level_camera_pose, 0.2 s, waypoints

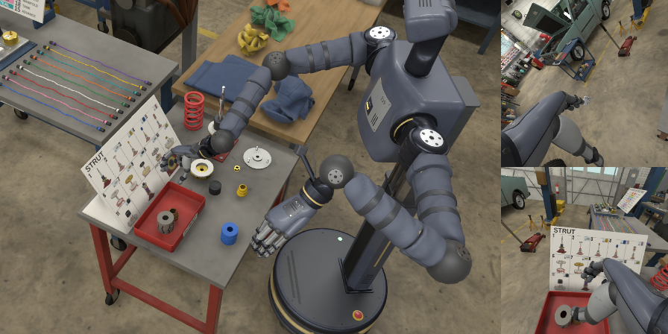R -109 1264 1031, -33 87 -37, -74 0 67, 56, tips 15 11 125, 24 83 125, 6 83 126, -10 40 66, -22 39 59. L 172 961 625, 0 100 0, 87 0 50, 96, tips 15 12 123, 21 -106 124, 4 -106 125, -13 -107 122, -28 -104 102. Base. Camera 1512, 9 76 65, 99 -11 0
R473816508467587463426500567056t500500500i500500500m500500500r500500500l500500500 L543740406500600500587500550096t500500500i500500500m500500500r500500500l500500500 B500500500

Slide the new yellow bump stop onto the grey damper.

R475815509467587463425500566057t501500499i500500501r500500499l500500499
